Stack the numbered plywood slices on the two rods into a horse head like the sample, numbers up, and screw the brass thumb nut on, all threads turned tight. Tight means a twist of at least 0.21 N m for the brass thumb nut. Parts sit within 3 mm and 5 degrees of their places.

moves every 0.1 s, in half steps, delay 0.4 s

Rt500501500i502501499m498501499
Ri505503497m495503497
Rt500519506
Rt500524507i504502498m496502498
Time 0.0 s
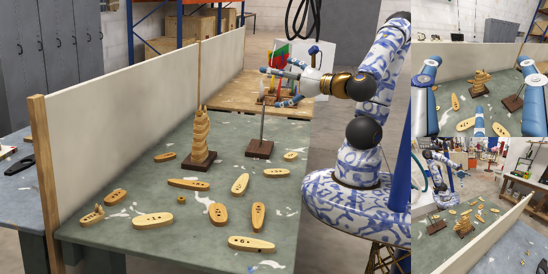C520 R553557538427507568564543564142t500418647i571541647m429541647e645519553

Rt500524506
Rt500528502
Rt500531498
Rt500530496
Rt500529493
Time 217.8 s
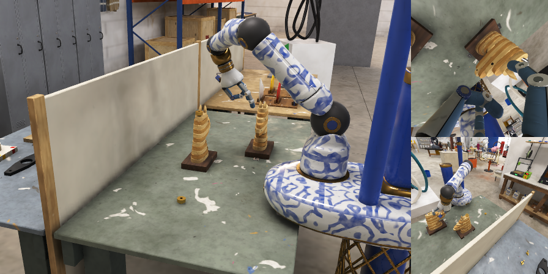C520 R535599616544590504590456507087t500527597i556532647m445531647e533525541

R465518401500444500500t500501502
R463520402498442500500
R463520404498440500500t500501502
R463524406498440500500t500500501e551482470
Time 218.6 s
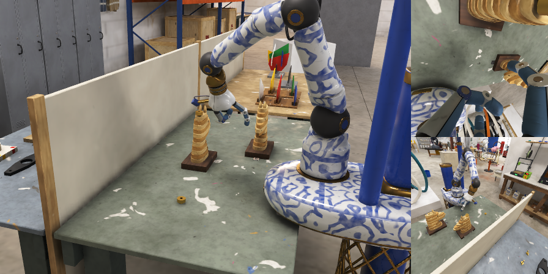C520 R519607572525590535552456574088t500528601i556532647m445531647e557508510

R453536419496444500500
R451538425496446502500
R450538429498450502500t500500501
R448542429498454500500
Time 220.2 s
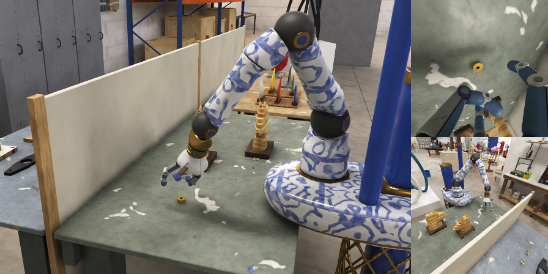C520 R484638519477591535451458576087t500527599i556532647m445531647e550519488

Ri484491500m516491500
Rt500501502i485492500m515492500
Ri488493499m512493499
Rt500501502
Rt500500502
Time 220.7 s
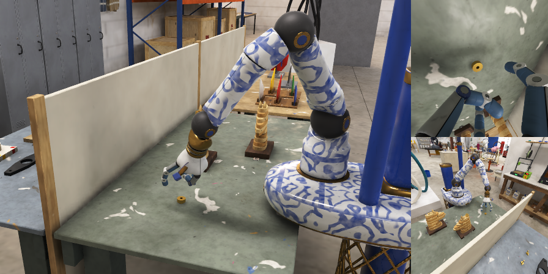C520 R484638519477591535451458576077t500527597i549528647m451528647e550519488

Rt500500502
Rt500500502
hold
hold
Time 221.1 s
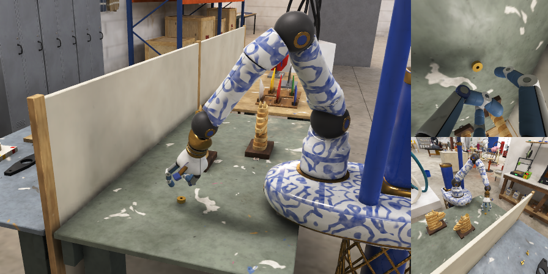C520 R484638519477591535451458576055t500528599i534520647m466520647e550519488

R496528500500502502500
R492554499
R492558499
R496548500500500502500
R500532498
R500518498
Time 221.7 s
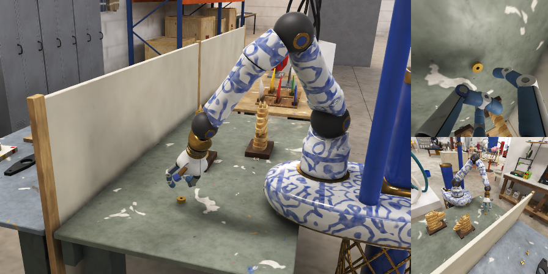C520 R484640519477591535451458577051t500528602i531518646m469518646e549520487

hold
R500502500
R500500500
hold
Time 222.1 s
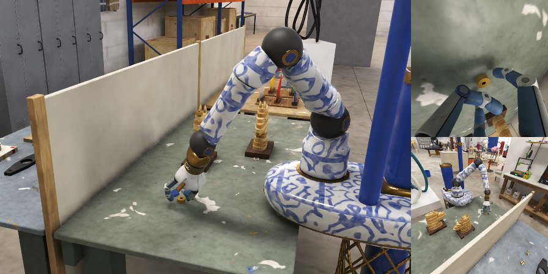C520 R482651519477590536452457577051t500528602i531518646m469518646e543528483

hold
Ri491495500m508495500
Ri494496502m507496502
Ri493496502m507496502
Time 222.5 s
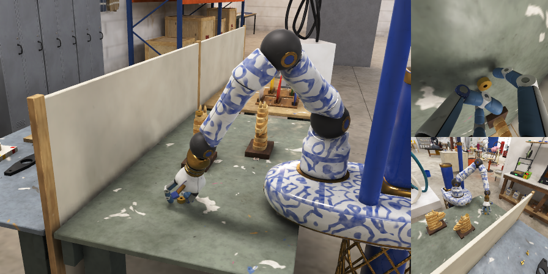C520 R482652519476590536452457577051t500528602i531518646m469518646e542529482

Ri493496502m507496502
Ri493496501m507496501
Ri493496501m507496501
Ri492495500m507496501
Ri492496500m507496501
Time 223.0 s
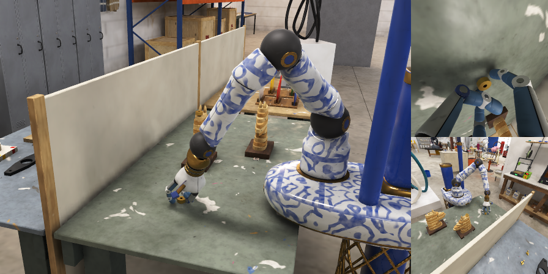C520 R482652519476590536452457577042t500528602i526515648m475514648e542529482

Ri491496499m508496500
Ri489496497m509495498
Ri489496497
Ri489497497
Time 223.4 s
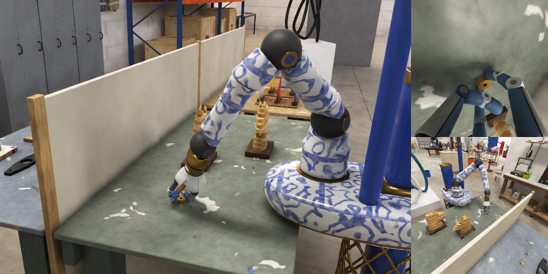C520 R482652519476590536452457577034t500528602i520511650m479512650e542529482

R500500502i490498497m510496497
R501476512
R503446524m510497498
R506422540
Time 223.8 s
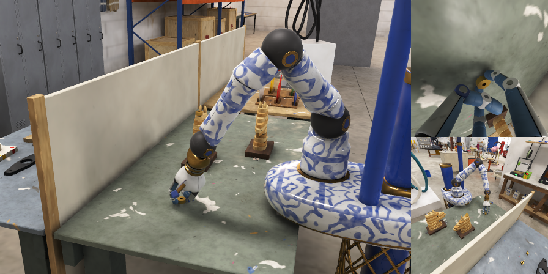C520 R482651519476590536452457576032t500528602i518509651m479511652e542528482

R508412553500502500500
R507410562500504500500m510498498
R508410568502506498500
R508414568502506498500m510497498
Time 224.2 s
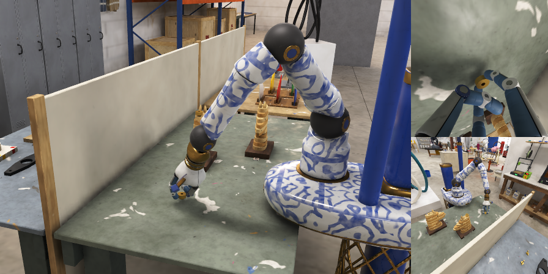C520 R482646521476590536452457577031t500528602i518508651m479509652e545524486

R510416567500508500500
R510418569500508500500
R512422573502508500500
R517426577502508500500
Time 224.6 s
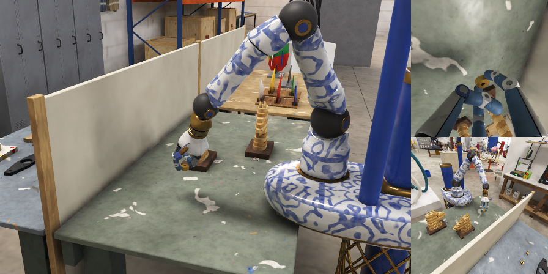C520 R484628532477590536453457578031t500528602i518508651m479509653e555512499

R521430580502508498500
R525436584502510498500
R530444585502510500500
R536454589500508500500
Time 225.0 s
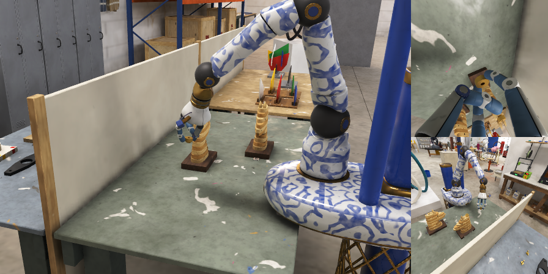C520 R487610548479591537458458580031t500528602i518509651m479507653e565505511

R542462590500508500500
R547470593502508500500
R551478593502508500500
R554486590502508498500
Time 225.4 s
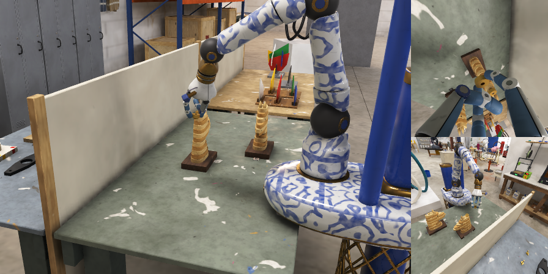C520 R493594569482591539464457583031t500528602i518509651m479507653e573501520

R556492590
R560496590500504500500
R566498587
R569498581
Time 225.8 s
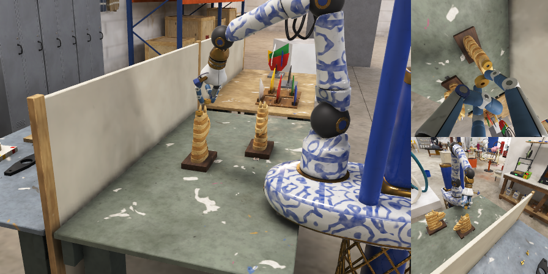C520 R503587589485591539468458585031t500528602i518509651m479507653e578500525

R575498578
R582500571
R588502565
R595504556
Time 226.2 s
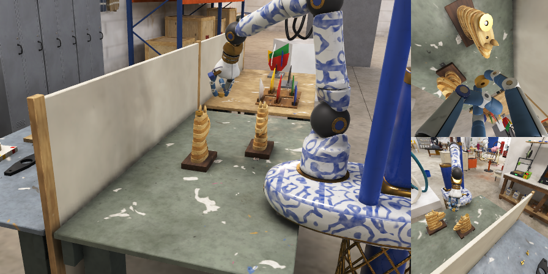C520 R517586609486591539471458586031t500528602i518509651m479507653e578501528

R598506545
R601514539
R594522532502500500500
R569532522
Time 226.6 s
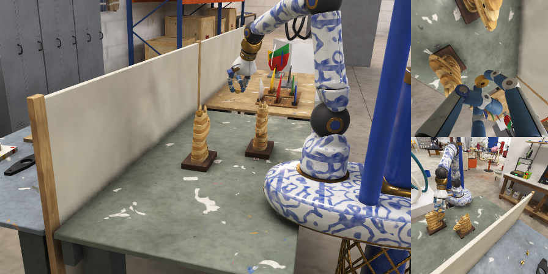C520 R535586625486591540471458586031t500528602i518509651m479507653e578501532

R540534514
R517526508
R508514503
hold
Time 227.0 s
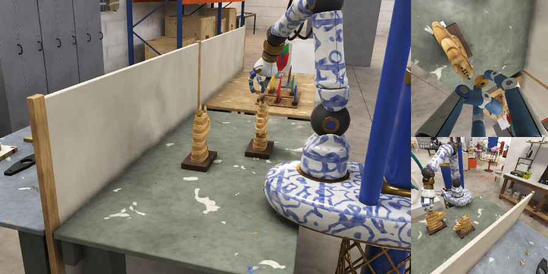C520 R557589633486591540471458586031t500528602i518509651m479507653e580501535

R500500500
hold
hold
hold
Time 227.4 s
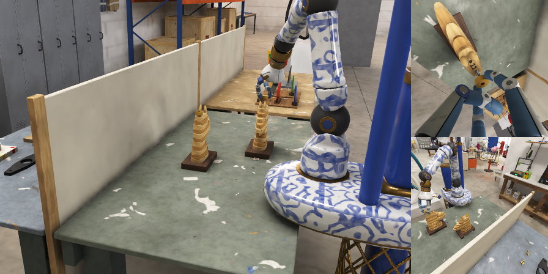C520 R563595636487591540471458586031t500528602i518509651m479507653e578502538

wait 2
R500500500502500496500
R496500500505500487500
R494502501506500485500
R498506500
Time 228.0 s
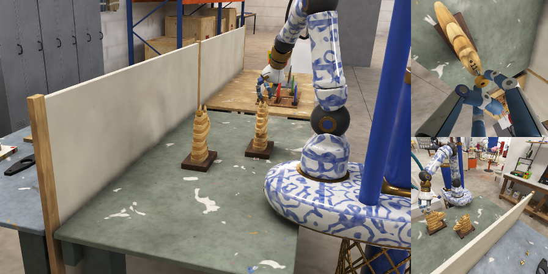C520 R563595636487591540471457586031t500528602i518509651m479507653e577502538

R502508500502500498500
R502508500
R498506498
R498506500
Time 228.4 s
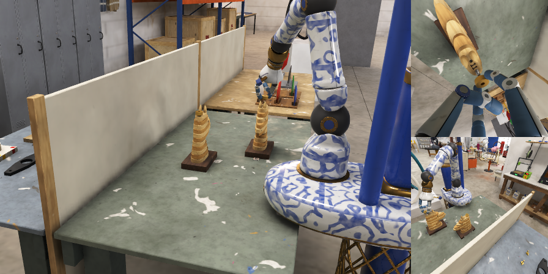C520 R562595636493590543468457584031t500528602i518509651m479507653e576502537

R500506500
R500506500
R500508500
R500508500
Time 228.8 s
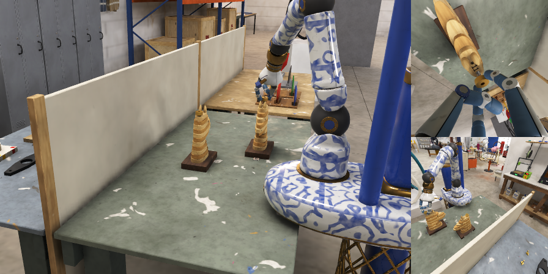C520 R562597636494590544467457584030t500528602i518509651m479507653e575502537

R500506500
R500504500
R500504500
R500504498
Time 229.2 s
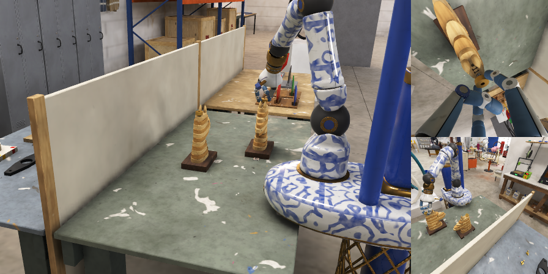C520 R562599636494590544467457584031t500528602i518509651m479507653e574502538

R500504498
R500498500
hold
hold
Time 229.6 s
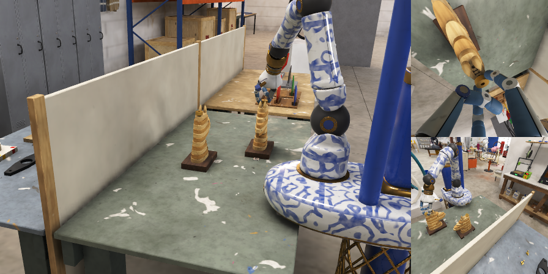C520 R562600636494590544467457584031t500528602i518509651m479507653e573503538

hold
hold
hold
Ri506504499m494506499
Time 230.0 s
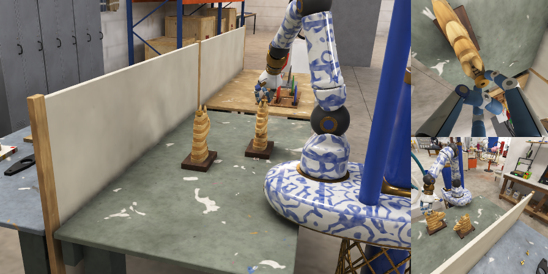C520 R562600636494590544467457584031t500528602i518509651m479507653e573503538

Ri506505499m495507499
Ri506505499m496508499
Ri506505499m495506499
Ri507504498m494504498
Ri505502498m493503498
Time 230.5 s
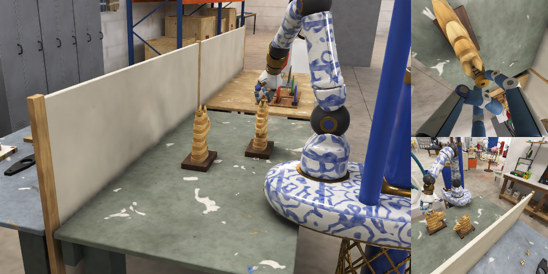C520 R562600636494590544467457584034t500528602i519510651m478509653e573503538

Ri502501498m496502498
Rm499500498
Ri500500499m501499498
Rm502499497
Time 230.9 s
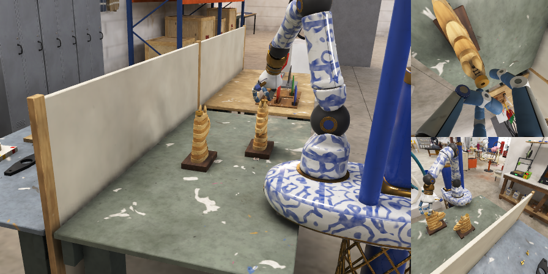C520 R562600636494590544467457584043t500528602i526515649m473516652e573503538

Rm502499497
Rm502500498
R500498500500498500500t500489519i492496500m508496500
R502482500496484498500t500454541i497498499m503499500
R502468502492464499500t500444540i500500499m499500500
R503466506488438497500i503502500m497501500
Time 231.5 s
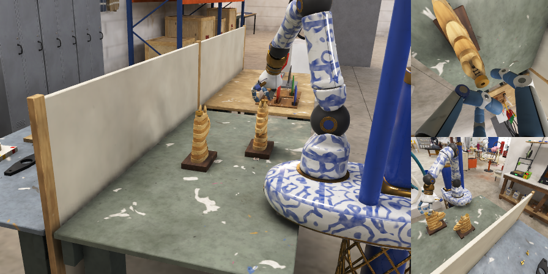C520 R562600636494590544467457584046t500528602i528516647m472516647e573503538

R503470506485416494500
R501474506487408489500
R501476508487408489500
R499480508489408487500t500498501
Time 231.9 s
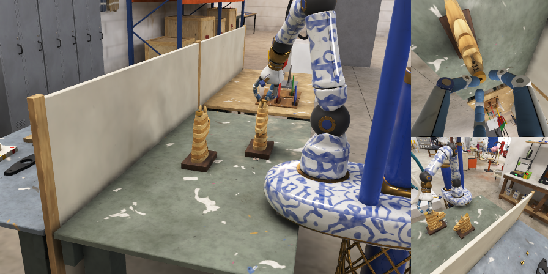C520 R562595636487592538451461578034t500483643i525514646m475515647e576502539

R497484508492406485500t500498500
R497490508496404482500
R497500508498406482500
R497512506502408484500
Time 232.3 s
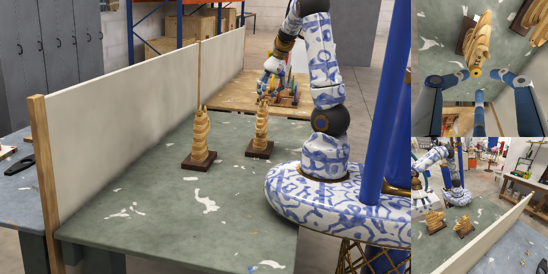C520 R562590636477596514409473531045t500471646i527516647m473515647e575505548

R496520502506410483500e483510512
R496526498510406483500
R496530498511414487500
R500532500507446493500
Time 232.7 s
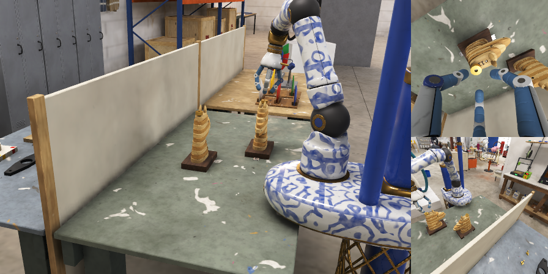C520 R562589638487599497408487463046t500469646i527516647m473515647e572510559

R500532500504482498500
R500524500
R500512500500500500500
hold
